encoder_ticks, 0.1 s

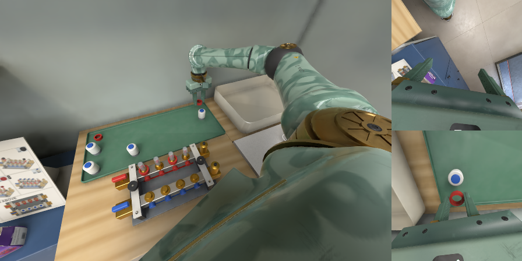R joints 92 60 -96 80 119 -99 62, 507 -431 988, -2 -2 -100, 21 98 -2, 32. L joints 88 119 -68 137 -118 121 -173, 204 463 1123, 0 1 -100, -50 87 0, 110. Torso joints 377. Base. Head -42 50. Camera 110 -51 1409, 48 -43 -77, -67 -74 0
3093,2729,953,2955,3407,927,2758,32,3053,3407,1271,3604,702,3429,82,110,377,0,0,2048,1571,2616

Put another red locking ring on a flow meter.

3115,2766,954,3115,3415,893,2787,30,3053,3407,1271,3604,702,3429,82,110,377,0,0,2048,1571,2616
